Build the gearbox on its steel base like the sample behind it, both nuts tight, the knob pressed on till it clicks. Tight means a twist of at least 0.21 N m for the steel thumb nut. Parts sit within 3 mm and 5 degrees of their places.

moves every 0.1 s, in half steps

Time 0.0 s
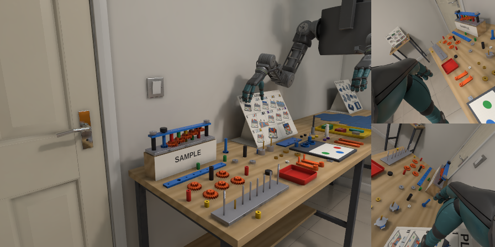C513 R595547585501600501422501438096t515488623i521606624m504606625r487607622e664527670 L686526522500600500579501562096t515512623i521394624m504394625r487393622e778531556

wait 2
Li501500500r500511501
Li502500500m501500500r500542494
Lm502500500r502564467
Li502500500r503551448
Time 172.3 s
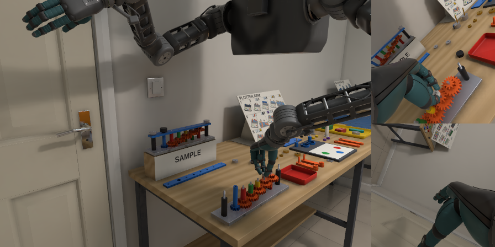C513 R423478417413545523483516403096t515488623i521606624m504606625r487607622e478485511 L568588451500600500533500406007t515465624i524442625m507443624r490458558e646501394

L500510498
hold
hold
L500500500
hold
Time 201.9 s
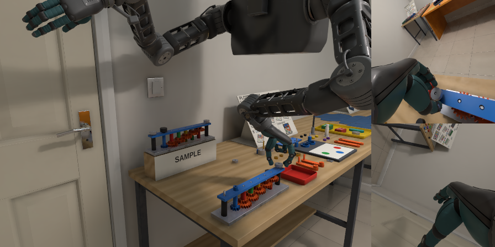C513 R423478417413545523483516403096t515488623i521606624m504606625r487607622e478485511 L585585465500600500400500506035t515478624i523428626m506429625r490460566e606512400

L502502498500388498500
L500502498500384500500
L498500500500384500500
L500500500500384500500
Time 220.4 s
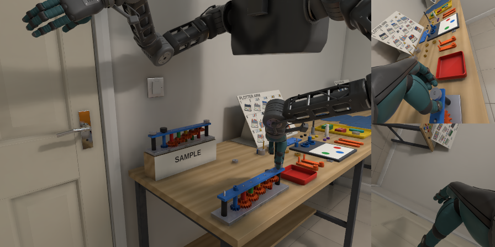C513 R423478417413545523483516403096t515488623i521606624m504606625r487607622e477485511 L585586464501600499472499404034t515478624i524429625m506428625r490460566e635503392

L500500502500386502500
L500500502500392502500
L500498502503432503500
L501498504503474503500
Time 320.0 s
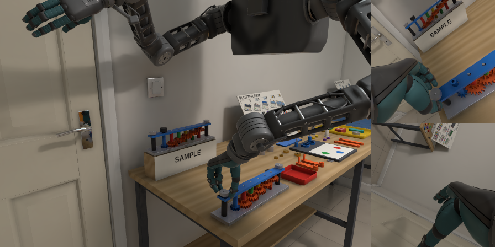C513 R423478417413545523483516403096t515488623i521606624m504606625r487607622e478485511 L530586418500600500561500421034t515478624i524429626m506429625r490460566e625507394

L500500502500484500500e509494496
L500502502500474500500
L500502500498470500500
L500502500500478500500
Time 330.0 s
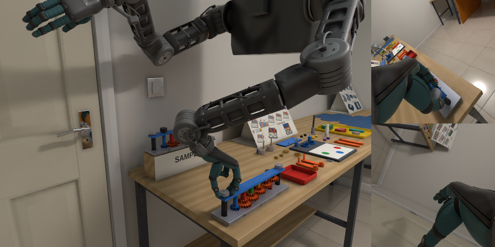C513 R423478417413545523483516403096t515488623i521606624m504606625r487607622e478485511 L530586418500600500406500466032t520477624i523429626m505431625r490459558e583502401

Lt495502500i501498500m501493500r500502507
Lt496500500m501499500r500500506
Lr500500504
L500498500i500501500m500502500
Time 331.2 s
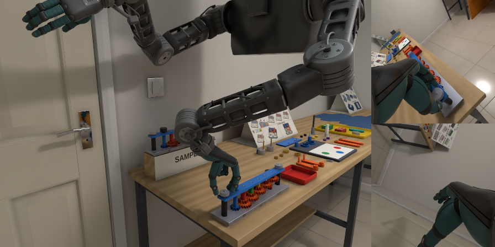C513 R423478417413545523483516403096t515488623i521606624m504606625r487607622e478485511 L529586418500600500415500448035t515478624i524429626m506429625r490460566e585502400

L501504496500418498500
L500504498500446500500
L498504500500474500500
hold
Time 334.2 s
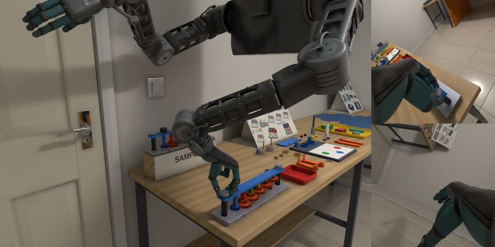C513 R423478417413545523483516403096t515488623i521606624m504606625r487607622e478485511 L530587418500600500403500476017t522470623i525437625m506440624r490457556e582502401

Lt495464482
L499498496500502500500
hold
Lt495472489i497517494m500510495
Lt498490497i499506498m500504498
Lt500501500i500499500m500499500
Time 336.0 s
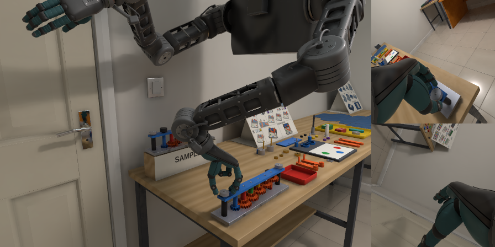C513 R423478417413545523483516403096t515488623i521606624m504606625r487607622e478485511 L529586418500600500402500478034t516478624i524428625m506428625r490460566e582500401

hold
L500500500500470500500
L500502500500444500500
L502504498500442498500
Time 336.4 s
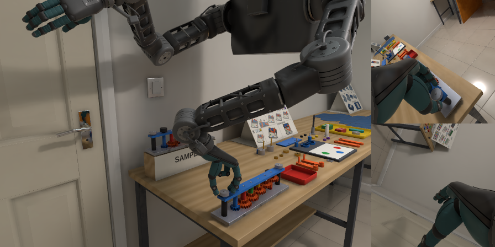C513 R423478417413545523483516403096t515488623i521606624m504606625r487607622e478485511 L529586418500600500409500459034t516478624i524428625m506428625r490460566e584502400

L502504500500456500500
L500502500500474500500
L500502500
hold
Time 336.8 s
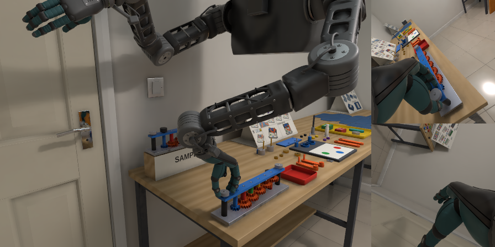C513 R423478417413545523483516403096t515488623i521606624m504606625r487607622e478485511 L530586418501600500419500441034t516478624i524428625m506428625r490460566e587503400

Lt499495500i500506500m500506500
Lt499489500i500512500m500512500
L500502500t500489500i500512500m500511500
Lt501491498i499504499m500503499r500500499
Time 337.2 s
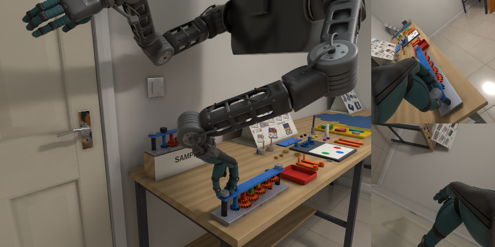C513 R423478417413545523483516403096t515488623i521606624m504606625r487607622e478485511 L530586418500600500419500441022t515472625i524436626m506436626r490460566e587503400

Lt503477491i498509496m500508495r500500497
Lt505463482i497516492m499514491
Lt505462481i497519492m499517491r500500497
Lt506462481i497521492m499519491r500500497
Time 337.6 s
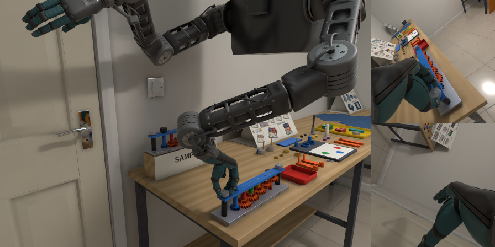C513 R423478417413545523483516403096t515488623i521606624m504606625r487607622e478485511 L529587418500600500419500441019t514469623i524436625m506436624r490460563e586503400

Lt506462482
Lm500518492r500500497
Lr500499497
hold
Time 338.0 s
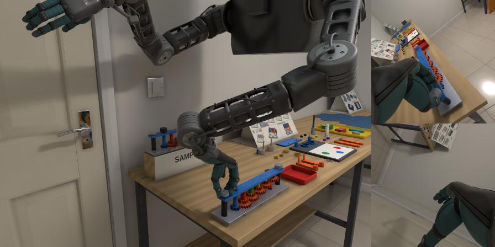C513 R423478417413545523483516403096t515488623i521606624m504606625r487607622e478485511 L529587418500600500419500441018t514470624i526437625m507436624r490460559e586503400

hold
Lr500499498
L502500500500504500500
L502500500500518500500
L502500500500536500500t507462481r500499499
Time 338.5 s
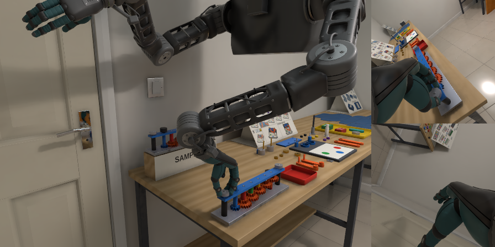C513 R423478417413545523483516403096t515488623i521606624m504606625r487607622e478485511 L529587418500600500416500445018t515470624i526437625m507437624r490458557e586503400

L502500500500544500500
L502500498500546500500
L501498496500546500500
L501498496500548500500t500462481m499515493r500499500
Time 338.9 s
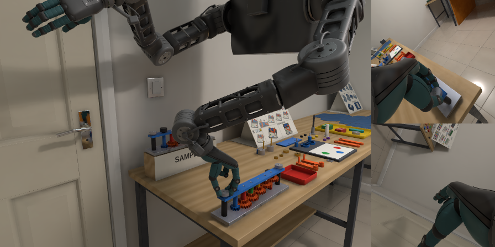C513 R423478417413544523483516403096t515488623i521606624m504606625r487607622e478485511 L529587419500600500403500475017t522470624i525436625m506439624r490457556e582502402

L501498494498548500500e483486498
L501498494498544500500t495462482i495522492m499513494
L500498492498528500500
Lt493463482i496523491
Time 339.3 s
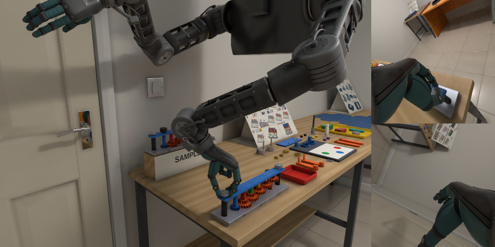C513 R423478417413545523483516403096t515488623i521606624m504606625r487607622e478485511 L529587419500600500400500503016t524468623i523434626m505440624r490457556e580500401

hold
Lt491464482
Lt497473489i498518494m501509496
Lt497490497i499506498m501503498
L501498494t500501500i500499500m500499500
Lt499503500i500497500m500497500
Lt499504500i500495500m499495500
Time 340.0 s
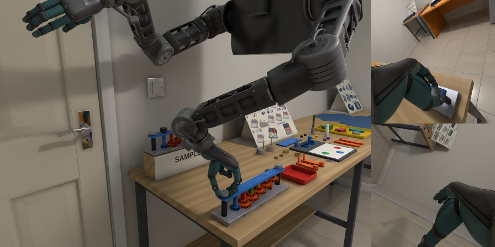C513 R423478417413545523483516403096t515488623i521606624m504606625r487607622e478485511 L530587418500600500400500504021t525471624i523433626m504438624r490457556e580500401

L499498494500500500500t494508500i500493500m501490501r500502504
Lt492507501i501497500m501490501r500503506
L498500500t493504501m502494501r500503507
Lt496501500r500501505
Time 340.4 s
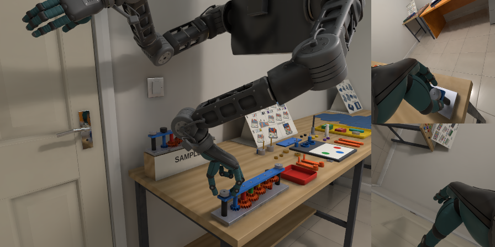C513 R423478417413545523483516403096t515488623i521606624m504606625r487607622e478485511 L529586418500600500400500504036t518478624i524428626m505428625r490460562e580500401

Lt498499500i500501500m501501500r500500504
L500498500
L500496502t499500500
L500494502
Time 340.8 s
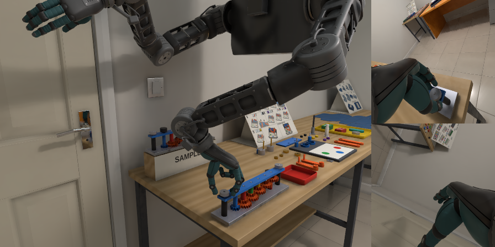C513 R423478417413545523483516403096t515488623i521606624m504606625r487607622e478485511 L529586418500600500400500504034t516478624i524428626m506429625r490460566e580499401

hold
hold
hold
L500500500500454500500
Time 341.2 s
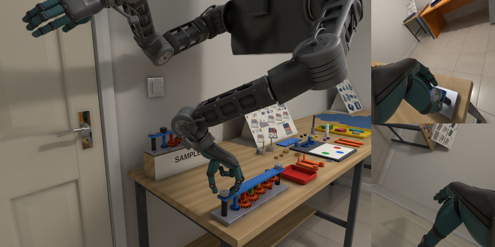C513 R423478417413545523483516403096t515488623i521606624m504606625r487607622e478485511 L529586418500600500400500501034t516478624i524429626m506429625r490460566e580499401

L500502500500408500500
L503502497500386500500
L502502500500384500500e557516479
L502502500502384500500
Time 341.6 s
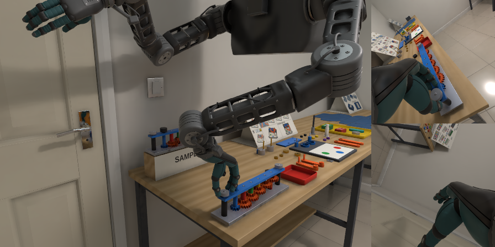C513 R423478417413545523483516403096t515488623i521606624m504606625r487607622e478485511 L530586418500600499430499428034t515478624i524429626m506429625r490460566e588503399

L500498498502392500500
L502486500502430500500
L501468504500472502500t500502500i500498500m500497500
L507456515500490502500
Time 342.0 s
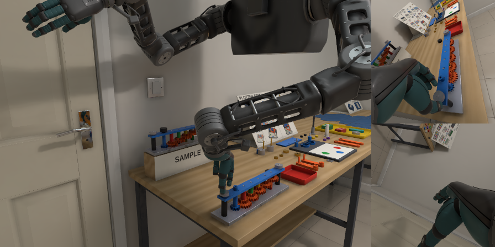C513 R423478417413545523483516403096t515488623i521606624m504606625r487607622e478485511 L530582419500600500466500406036t515479624i524428626m506427625r490460566e600505395

L521454530500490500500m500498500
L543474554500490500500e551494482
L558498577500490500500
L569518589502488500500
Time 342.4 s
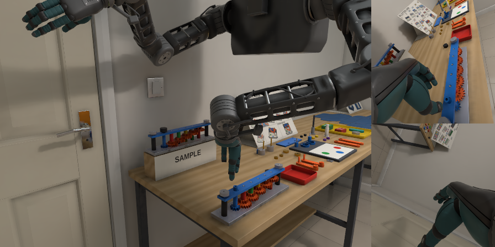C513 R423478417413545523483516403096t515488623i521606624m504606625r487607622e478485511 L539578431500600499473499404038t515480624i524427626m506426625r490460566e610504392

L569526589502488500500
L567528588502488500500
L567528588500488500500
L567528590500488500500
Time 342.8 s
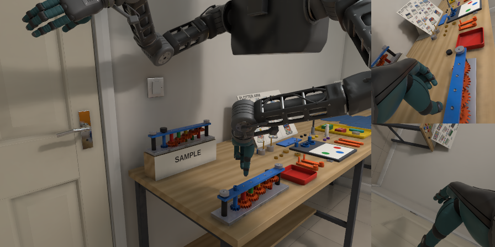C513 R423478417413545523483516403096t515488623i521606624m504606625r487607622e478485511 L553584450500600499482499402038t515480624i524427626m506426625r490460566e622507394

L567528590502488500500
L567528588502488500500
L569528587500488500500
L569528589500488500500
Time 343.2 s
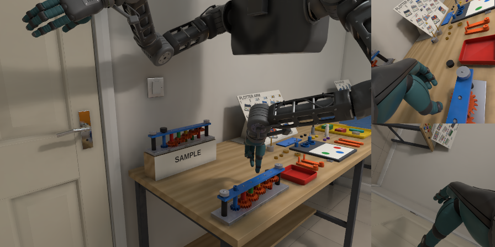C513 R423478417413545523483516403096t515488623i521606624m504606625r487607622e478485511 L567590468500600499491499400038t515480624i524427626m506426625r490460566e631511399

L567528590500488502500
L566528586500488502500
L563526582500488500500
L555524570502488500500
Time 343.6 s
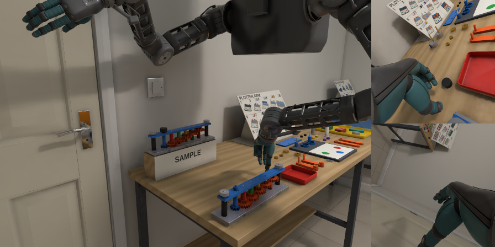C513 R423478417413545523483516403096t515488623i521606624m504606625r487607622e478485511 L581596486500600499500499400038t515480624i524427626m506426625r490460566e639516406

L544522558502488500500
L529524537500492500500
L515522521500494500500
L506514507
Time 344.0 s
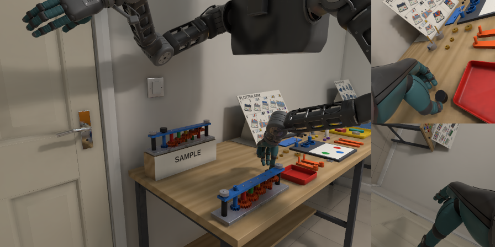C513 R423478417413545523483516403096t515488623i521606624m504606625r487607622e478485511 L586600493500600500506500400038t515480624i524427626m506426625r490460566e643518411

hold
hold
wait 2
L500502498
hold
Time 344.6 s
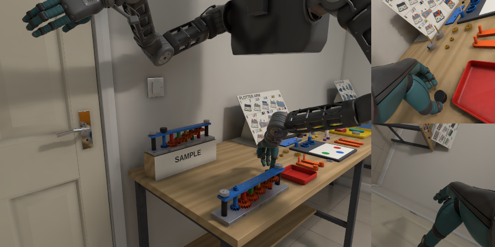C513 R423478417413545523483516403096t515488623i521606624m504606625r487607622e478485511 L586601493500600500506500400038t515480624i524427626m506426625r490460566e643518411

L498500498
hold
hold
hold
